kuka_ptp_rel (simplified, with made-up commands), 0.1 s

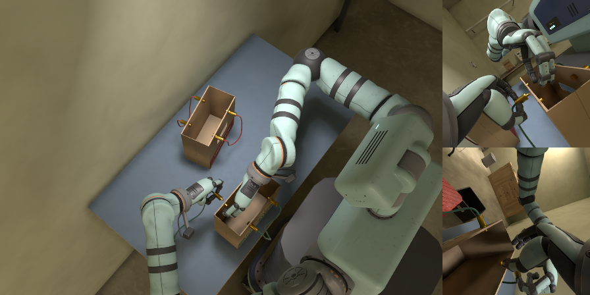R joints 88 29 -68 124 71 -62 34, 326 144 211, 31 24 -92, -15 97 21, 32, tips 13 17 105, 18 62 106, 3 62 105. L joints 44 60 -27 110 149 -87 -20, 385 139 190, -26 -35 -90, 4 92 -38, 2, tips 15 -28 90, 15 -47 91, 5 -38 52. Torso joints 233. Base. Camera 172 406 1310, 23 -31 -92, -80 -60 0

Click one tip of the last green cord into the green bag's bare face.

R: PTP_REL {A1 -0.33, A2 -0.06, A3 -0.17, A4 -0.03, A5 -0.38, A6 0.09, A7 -0.10}
R: GRIP(32.2)
L: PTP_REL {A1 -0.12, A2 -0.14, A3 0.01, A4 -0.09, A5 -0.24, A6 0.02, A7 -0.27}
L: GRIP(0.4)
